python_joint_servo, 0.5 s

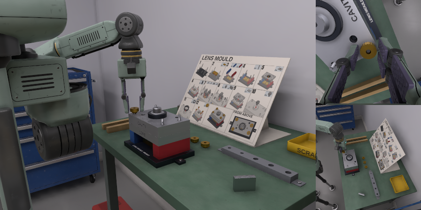R joints -93 108 51 130 50 105 73, 478 99 986, -1 0 -100, -85 52 1, 33. Torso joints 568. Base. Camera 76 -605 1188, 56 79 -24, 81 -58 -4
arm.servo_j([-1.629, 1.877, 0.892, 2.275, 0.871, 1.839, 1.267])
arm.gripper.move(0.033)
torso.move(0.568)
base.move(0.000, 0.000, 0.000)

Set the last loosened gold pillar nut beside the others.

arm.servo_j([-1.623, 1.868, 0.888, 2.280, 0.878, 1.846, 2.049])
arm.gripper.move(0.023)
